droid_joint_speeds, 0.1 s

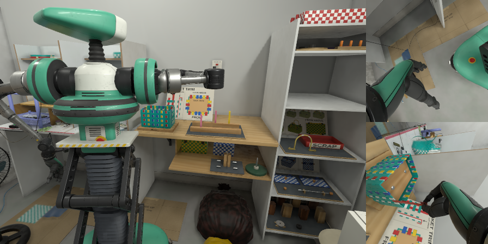R joints 103 80 -97 108 102 -32 -67, 570 -295 1070, 70 -12 -70, 25 96 9, 0, tips 15 38 124, 17 55 126, 7 45 63, -10 43 56, -22 41 51. L joints 58 83 -126 113 -159 30 -105, 146 365 639, -50 2 -87, -87 0 50, 96, tips 15 12 123, 21 -106 124, 4 -106 125, -13 -107 122, -28 -104 102. Torso joints 279. Base. Camera -808 -331 1281, 95 -3 -30, -3 -100 0

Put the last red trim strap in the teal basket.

[-0.04, -0.05, -0.02, 0.00, -0.09, 0.07, 0.08, 1.00, 0.000, 0.000, 0.000, 0.000, 0.000, 0.000, 0.000, 0.000, 0.000, 0.000, 0.000, 0.000, 0.000, 0.000, 0.000, 0.00, 0.00, 0.00, 0.00, -0.01, 0.00, 0.00, 0.00, 0.000, 0.000, 0.000, 0.000, 0.000, 0.000, 0.000, 0.000, 0.000, 0.000, 0.000, 0.000, 0.000, 0.000, 0.000, 0.000, 0.000, 0.000, 0.00]
